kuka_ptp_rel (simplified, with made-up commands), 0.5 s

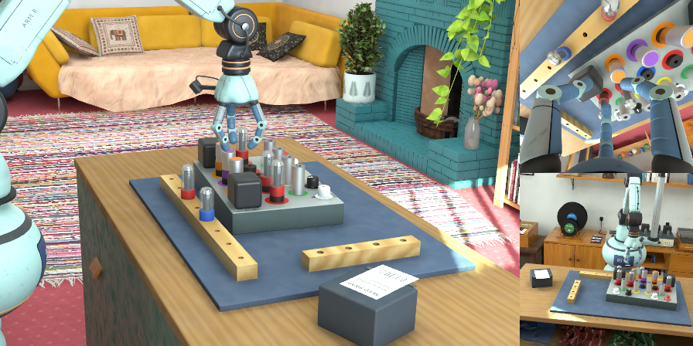R joints -4 26 95 0 53 -19, 520 35 184, 2 1 -100, 92 39 2, 47, tips 0 -31 146, 27 16 146, -27 15 147. Torso joints 311. Base. Camera -72 -1504 646, 37 88 -31, 92 -38 1

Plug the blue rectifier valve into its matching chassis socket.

PTP_REL {A1 6.63, A2 -7.04, A3 17.99, A4 -0.10, A5 -10.38, A6 9.57}
GRIP(46.7)
